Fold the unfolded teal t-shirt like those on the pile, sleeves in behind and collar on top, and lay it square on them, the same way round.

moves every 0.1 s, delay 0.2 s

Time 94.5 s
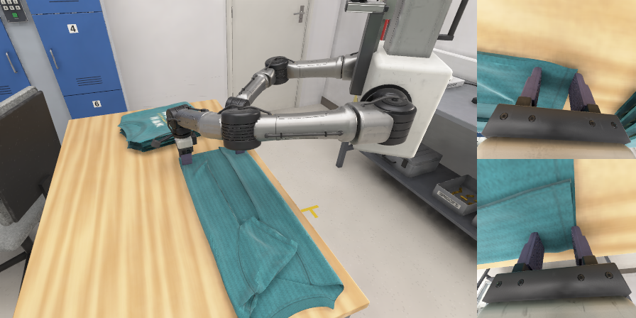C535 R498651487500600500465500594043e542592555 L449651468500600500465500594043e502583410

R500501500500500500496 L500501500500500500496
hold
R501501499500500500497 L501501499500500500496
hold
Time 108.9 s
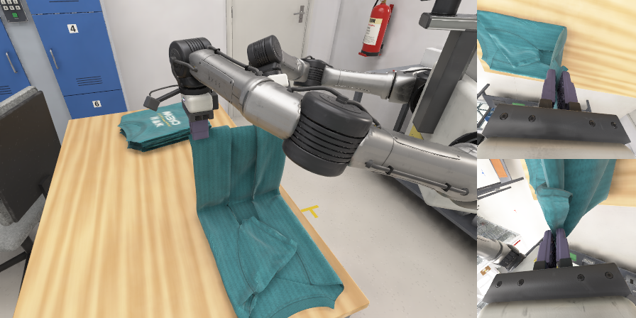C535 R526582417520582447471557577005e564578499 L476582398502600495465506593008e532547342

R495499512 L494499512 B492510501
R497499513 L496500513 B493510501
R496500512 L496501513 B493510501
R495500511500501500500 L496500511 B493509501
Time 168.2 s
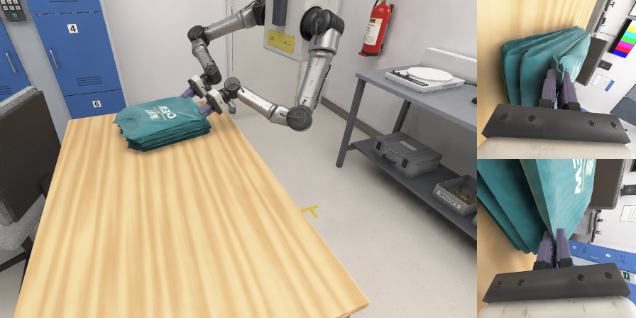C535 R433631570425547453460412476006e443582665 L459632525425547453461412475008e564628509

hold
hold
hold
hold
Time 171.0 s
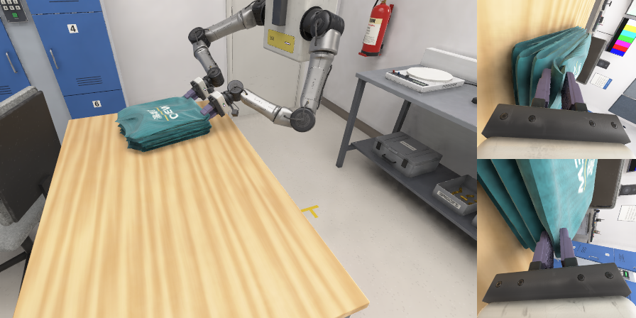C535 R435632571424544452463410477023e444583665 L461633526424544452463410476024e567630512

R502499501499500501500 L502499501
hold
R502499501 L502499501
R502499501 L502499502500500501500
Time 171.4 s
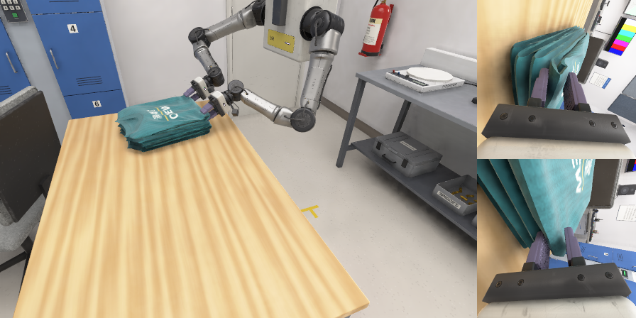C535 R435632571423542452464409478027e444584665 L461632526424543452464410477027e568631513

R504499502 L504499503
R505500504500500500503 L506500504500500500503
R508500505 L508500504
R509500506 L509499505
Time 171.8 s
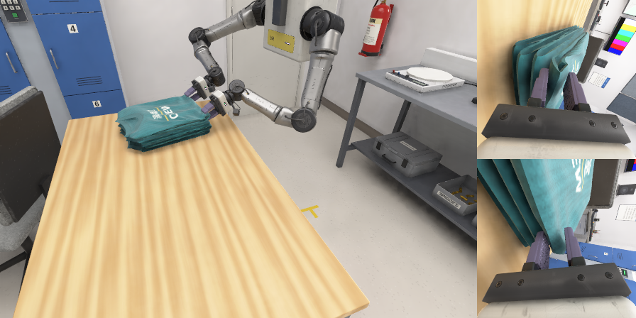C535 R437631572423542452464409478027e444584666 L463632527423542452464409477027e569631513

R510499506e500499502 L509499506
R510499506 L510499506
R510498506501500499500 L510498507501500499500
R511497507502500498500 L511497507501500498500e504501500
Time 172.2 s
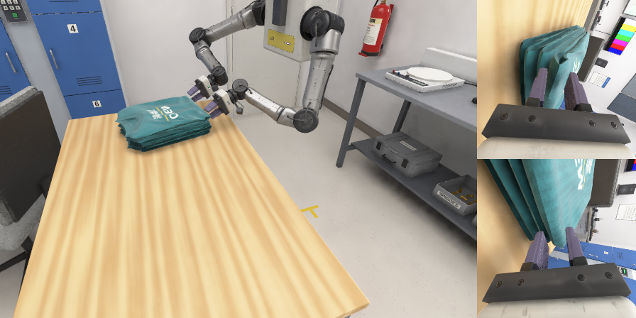C535 R441631575423542452464409478030e444584667 L467631529423542452464409477030e572632514

R512496507502500497500 L512496508501500497500e503501499
R511494508502501497507 L512494507502501496507
R508490507503504494500 L512491502503504494500
R505486507504507491513 L510487497504508491512
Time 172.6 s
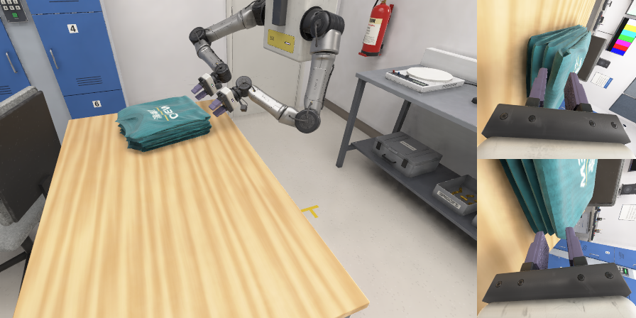C535 R446630578425546453461411475030e444584668 L472630533425546453460411476030e573632514

R503484506504508490500 L509484494504511490500
R502484506504508490515 L508483494504512490518
R502485506505509490500 L509485495504512490500e497485475
R502485506505509490505 L508485496504512490507e495484475
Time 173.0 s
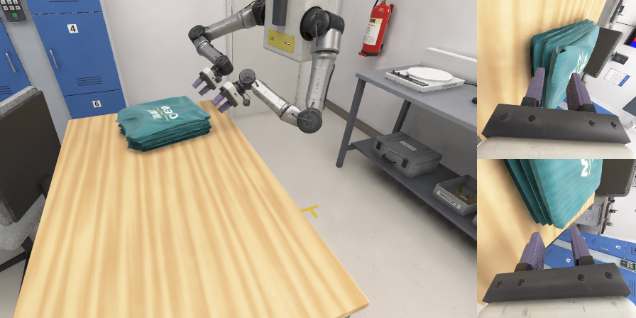C535 R447623581427559464447419476047e443581668 L476624531426559466446419477046e574629507

R501485505504509490500 L507486495504511489500
R501486506504509490505e496489495 L505485496504511489504
R500487506503510490500 L504486498502512490500
R500487505502510491503 L503487498501512491503
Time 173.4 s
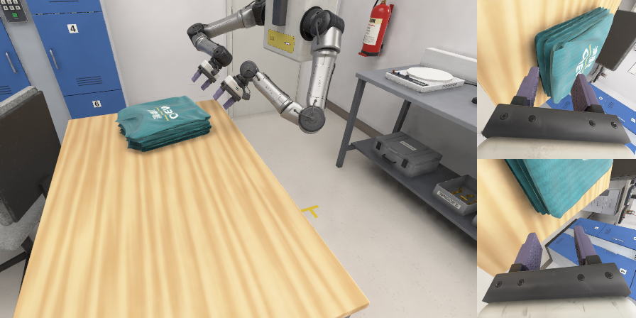C535 R448617583433571477433429479057e441577666 L479618529432571482431429483057e571622498

R499488505500510491500 L503488497499513491500
R499487504499511491503 L502487497497513491504
R499487504498511491500 L502487497497513491500
R499487504498511491504 L502488498497513491503
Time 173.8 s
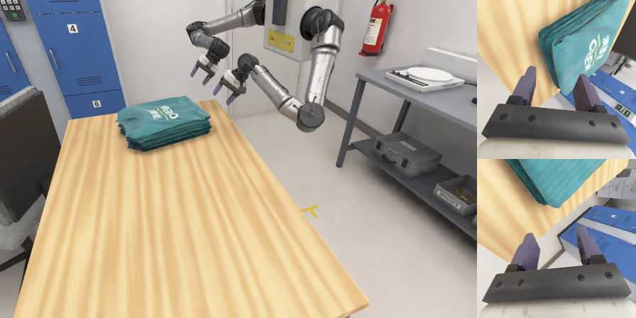C535 R448612585441579487421439489063e441575665 L480612528439579493421439498064e567616491

R499488504498511491500 L502488497497513492500
R499488504498511491503e496487501 L502488497496513492503
R499488503498511491500e495481499 L502488497496512491500
R498487503498511492503e495478500 L501488498497512491504e485481489
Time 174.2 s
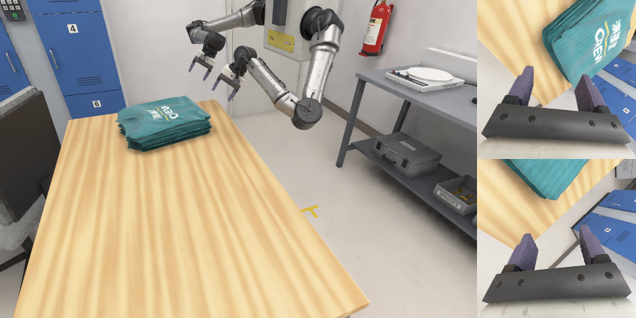C535 R448607587450586493413450504070e440572665 L481607527449586499415449516070e562610487

R499488503499511491500e496479501 L501488498497513491500e487476485
R499489503499511491504e496480502 L501488497497513491503e488471482
R499489503498511491500e498486503 L501488497497513492500e488469483
R498489503498511491503 L500489497497513492503e489469484
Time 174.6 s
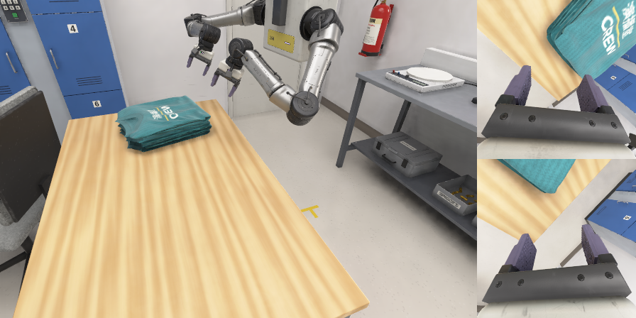C535 R447602588461592499410462519077e438564665 L482602526460592503414462534077e556600481

R498489503498510491500 L500490497497513491500e489469486
R497489502498511491503 L500489497496513491504e488469488
R497490502498511491500e499490504 L500489497496513491500e488469490
R497490502498511491504e499485504 L499490497497513492503e489470492
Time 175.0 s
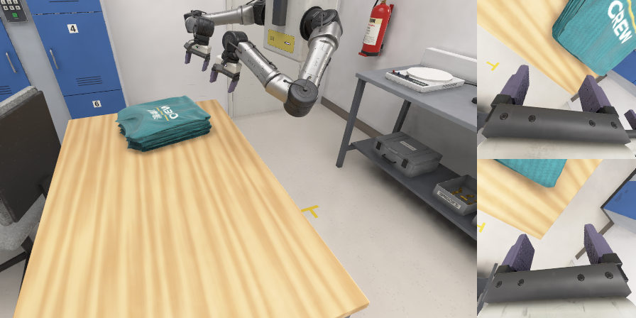C535 R446597589473596501410474534083e438561667 L482598525473596505418474552084e551587475

R497490502498511492500e499488504 L498490497497513492500e489470493
R497491501498511491503e500494503 L498490497497513491504e488471495
R497491501498510491500 L497490497497512491500e487471497
R495491501498510491504 L496491497497512491503e488472498
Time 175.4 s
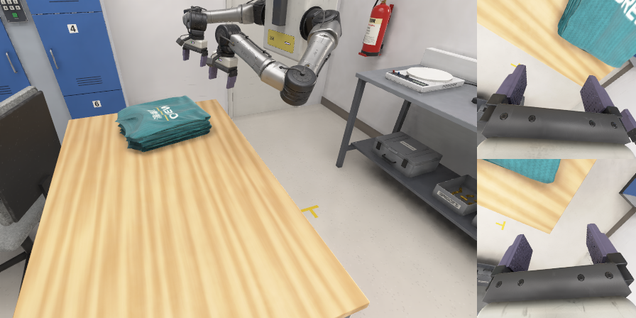C535 R445593590485599502414487549090e437557669 L481594524486599504427487567091e547575472

R495492501499511491500 L496492497496513492500e487472500
R496493500499510492500 L496492497497512492500e488474501
R498495500499506495500 L497494498498508495500e492483501
R499498500
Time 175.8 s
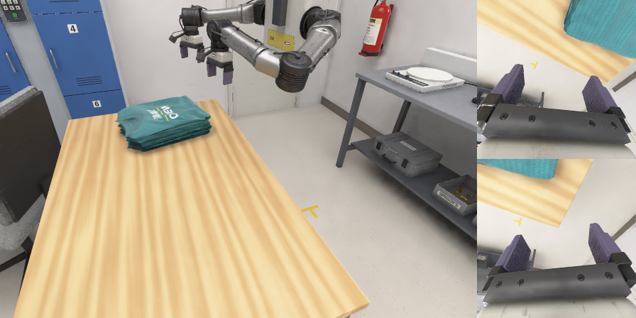C535 R443590590498600501421498562094e438556670 L480590523498600501439498580094e542564472

hold
R500500500500500500500
hold
hold
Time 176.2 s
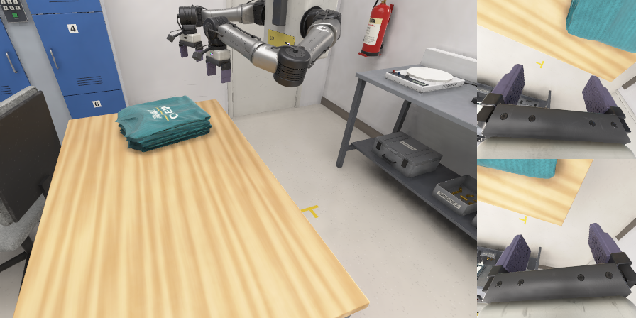C535 R443589590500600500422500563094e438556670 L479590522500600500442500581094e541562472

hold
hold
hold
hold
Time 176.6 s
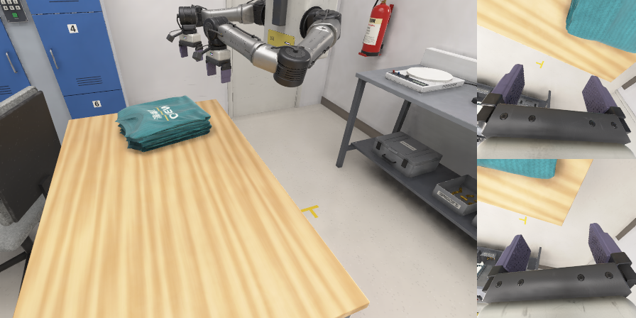C535 R443589590500600500422500563094e438556670 L479590522500600500442500581094e541562472

hold
hold
hold
hold
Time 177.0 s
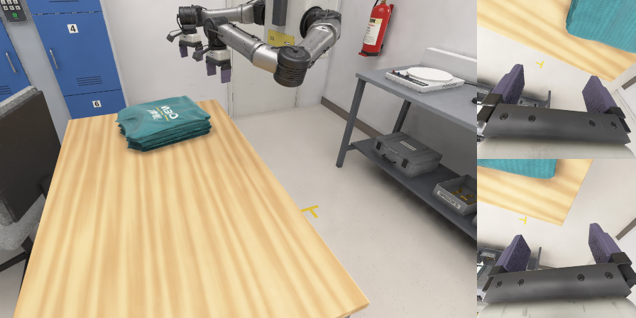C535 R443589590500600500422500563094e438556670 L479590522500600500442500581094e541562472

hold
hold
hold
hold
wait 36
done
